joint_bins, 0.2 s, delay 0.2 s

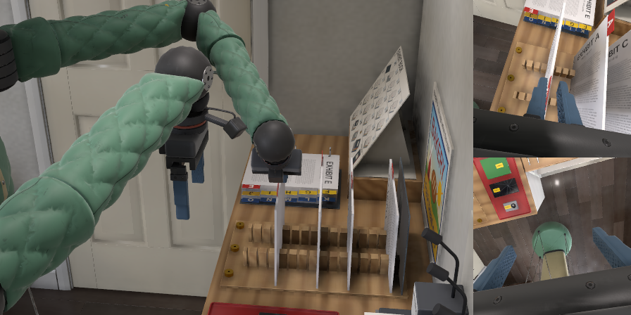R joints 98 48 -82 123 -79 98 -104, 625 -147 488, 0 0 -100, 0 -100 0, 110. L joints 92 47 -108 110 68 -110 154, 726 334 263, -1 64 -76, 100 2 0, 15. Torso joints 816. Base. Camera 869 -1155 1081, -14 88 -46, 99 15 -2

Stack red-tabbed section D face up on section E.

128 128 128 128 128 128 128 255 123 127 127 126 124 131 129 36 129 128 128 128
